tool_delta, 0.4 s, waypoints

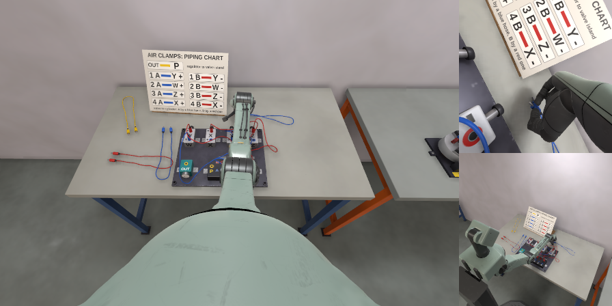R 64 780 753, 30 95 10, -34 0 94, 0, tips 22 41 128, 25 69 130, 8 53 76, -14 50 68. Base. Head 0 56. Camera 811, 0 83 56, 100 0 0

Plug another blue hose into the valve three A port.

R498500497500500500499t501505498i500496498m500500500r499501499 B500500500
